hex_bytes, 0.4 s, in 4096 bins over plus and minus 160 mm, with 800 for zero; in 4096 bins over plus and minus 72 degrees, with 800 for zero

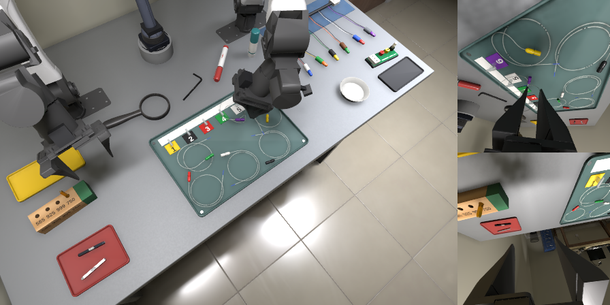R -247 562 225, 43 77 -47, 76 -3 65, 75. L 101 641 411, -41 91 -5, 3 -4 -100, 22. Camera 700, 5 91 41, 100 -6 0

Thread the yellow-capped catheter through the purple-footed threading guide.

8008008008008008000008017B792A8217E07D9C96
